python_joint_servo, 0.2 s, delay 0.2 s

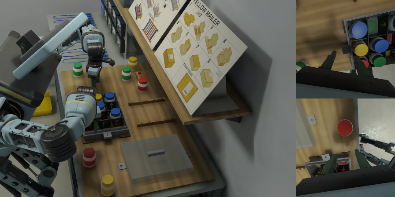R joints 141 34 -99 126 -73 82 -25, 372 -110 131, 0 0 -100, -91 -41 0, 57. L joints 125 64 -82 138 102 -97 -110, 348 251 128, 1 0 -100, -9 -100 0, 57. Torso joints 386. Base. Camera 600 -1199 1208, 1 78 -62, 100 4 8
right.servo_j([2.456, 0.601, -1.733, 2.205, -1.275, 1.433, -0.441])
right.gripper.move(0.057)
left.servo_j([2.182, 1.113, -1.427, 2.404, 1.782, -1.693, -1.925])
left.gripper.move(0.057)
torso.move(0.386)
base.move(0.000, 0.000, 0.000)

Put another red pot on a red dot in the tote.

right.servo_j([2.450, 0.711, -1.746, 2.227, -1.295, 1.458, -0.483])
right.gripper.move(0.068)
